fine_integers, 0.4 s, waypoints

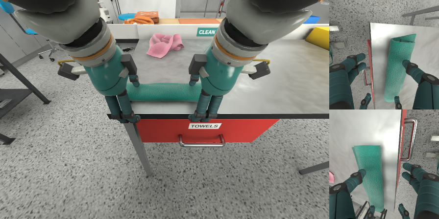R 407 -78 836, 36 9 -93, -93 -1 -36, 83, tips 0 -51 146, 12 49 147, -12 49 147. L 404 79 835, 35 -10 -93, 94 0 35, 83, tips 0 50 145, 12 -49 146, -12 -49 146. Base. Head 0 48. Camera 187 0 1036, 67 0 -74, 0 -100 0
40679,-7777,83581,-20084,19567,-2844,8267,0,-5052,14564,1152,4934,14685,-1151,4915,14670,40446,7926,83480,20044,19686,2558,8277,0,5049,14548,1152,-4941,14648,-1152,-4935,14643,0,0,0,4,8361

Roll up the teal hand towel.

40816,-7626,81027,-19283,18751,-3994,8327,0,-5107,14546,1152,4964,14684,-1152,4944,14669,40561,7809,80931,19367,18939,3607,8287,0,5103,14539,1152,-4987,14617,-1152,-4933,14625,-1,2,0,-12,8357
